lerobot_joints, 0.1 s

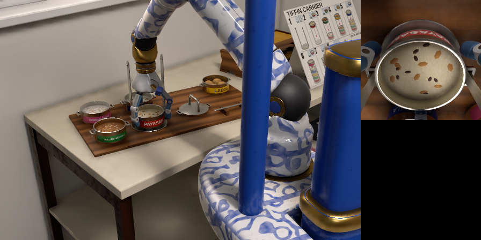R joints -32 40 -17 95 16 47 -56, 527 169 881, 0 1 -100, 44 90 0, 102, tips 0 -60 147, 51 29 147, -51 29 147. Torso joints 534. Camera -723 571 1531, 82 -34 -46, -39 -92 -3
{"j1.pos": -32.2, "j2.pos": 40.3, "j3.pos": -17.5, "j4.pos": 95.4, "j5.pos": 16.1, "j6.pos": 46.9, "j7.pos": -56.5, "grip.pos": 72, "thumb_x.pos": 0.0, "thumb_y.pos": -59.6, "thumb_z.pos": 146.8, "index_x.pos": 51.2, "index_y.pos": 29.4, "index_z.pos": 146.7, "middle_x.pos": -50.6, "middle_y.pos": 29.2, "middle_z.pos": 146.8, "t1.pos": 534.2}

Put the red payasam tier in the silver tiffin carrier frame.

{"j1.pos": -32.5, "j2.pos": 38.9, "j3.pos": -17.8, "j4.pos": 95.1, "j5.pos": 15.5, "j6.pos": 48.6, "j7.pos": -56.0, "grip.pos": 78, "thumb_x.pos": 0.0, "thumb_y.pos": -63.6, "thumb_z.pos": 146.8, "index_x.pos": 55.2, "index_y.pos": 31.9, "index_z.pos": 146.7, "middle_x.pos": -56.6, "middle_y.pos": 32.7, "middle_z.pos": 146.8, "t1.pos": 534.2}
